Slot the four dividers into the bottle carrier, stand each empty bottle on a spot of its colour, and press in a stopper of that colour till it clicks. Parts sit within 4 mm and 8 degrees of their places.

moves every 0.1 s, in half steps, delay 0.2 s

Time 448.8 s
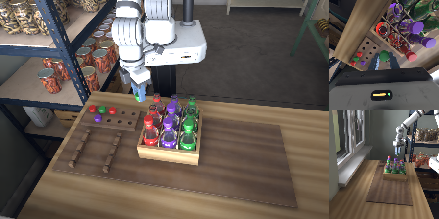C547 R481627383499600500557500418028e489510455

R606468468
R605478470
R597502473
R580524478
R550536484
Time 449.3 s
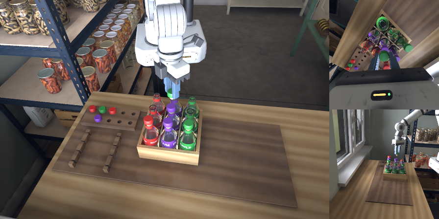C547 R508619375499600500557500418028e500512452

R522534492
R506524499
R502512501
R500506500
hold
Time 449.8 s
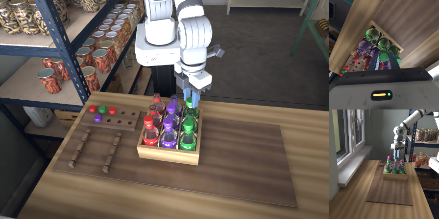C547 R518627372500600500557500418028e503516447

hold
hold
R499508502
R499518502
R499528502
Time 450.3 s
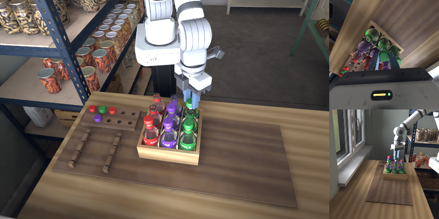C547 R518628372500600500557500418028e503516447

R500532500
R500530500
R500528500
R500524500
R500524500
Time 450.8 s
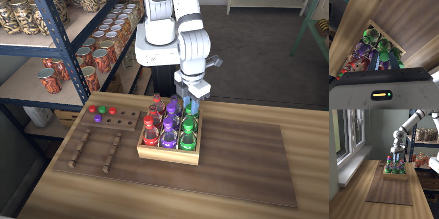C547 R518635372500600500557500418028e504518443

hold
hold
R499516502
R499508502
R499506502
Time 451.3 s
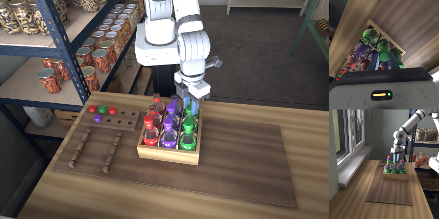C547 R518635372500600499557499418028e504519443

hold
hold
R500500500500500500500
hold
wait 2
R500500500500500500520
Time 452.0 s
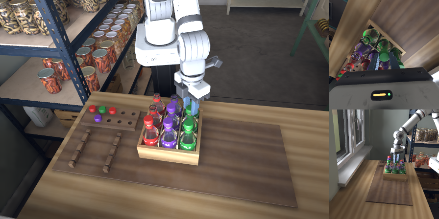C547 R518635372500600499557499418028e504518443

hold
hold
hold
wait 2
R500496500
R500488500
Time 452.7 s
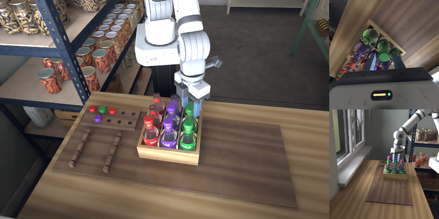C547 R518635372500600500557500418048e504518443

R499470502
R493442505
R482424509
R463426516
R442446527503500500500
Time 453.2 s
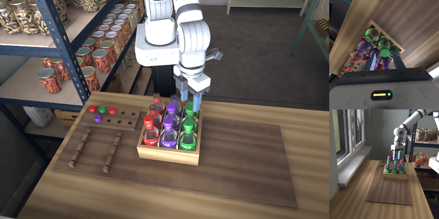C547 R516624373500600499557499418048e502514449

R421476536
R410504540
R406526542
R409538542
R410546540
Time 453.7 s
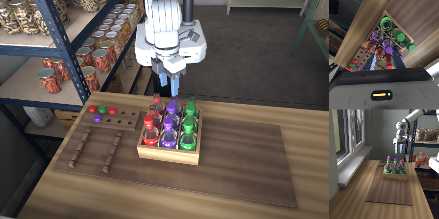C547 R494621383501600500557500418048e494509458

R413552540
R416556540
R417558538
R417558538
R417560538
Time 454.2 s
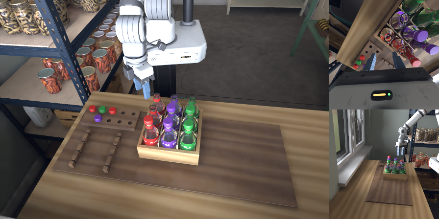C547 R474633392501600500557500418048e485510457

R417558538499500502500
R417558538
R417558538
R421558536
R429558533
